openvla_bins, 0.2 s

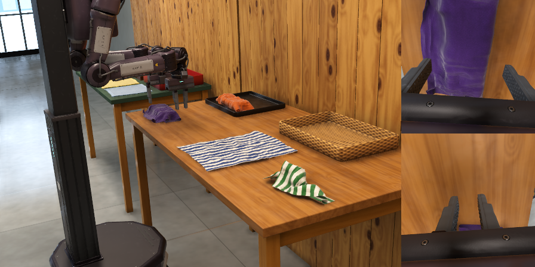R -80 -115 1994, 6 95 30, -92 17 -35, 27. L -175 -159 2207, 6 95 31, 93 -17 33, 104. Base. Camera 588, -6 -95 -30

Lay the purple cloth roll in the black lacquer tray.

128 128 128 128 128 128 62 128 129 129 128 128 128 240 128 128 128
